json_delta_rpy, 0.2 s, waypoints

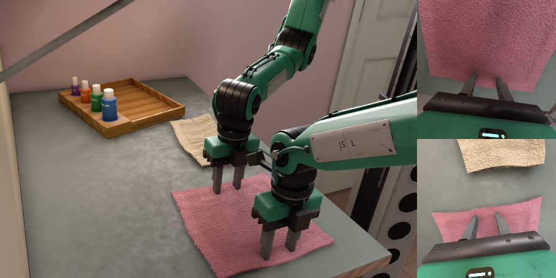R 376 122 15, 1 0 -100, -95 -31 0, 40. L 315 318 16, 1 0 -100, -95 -31 0, 46. Base. Camera 545 823 523, -15 -86 -48, -99 13 7

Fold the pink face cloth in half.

{"right": {"position": {"x": 0.0, "y": -1.1, "z": -3.8}, "rotation": {"roll": 0.0, "pitch": 0.1, "yaw": 0.0}, "grip": 0.19}, "left": {"position": {"x": 0.0, "y": -0.1, "z": -2.0}, "rotation": {"roll": -0.1, "pitch": 0.0, "yaw": 0.0}, "grip": 0.32}, "base": {"forward": -0.2, "left": 0.7, "turn_left": 0.0}}
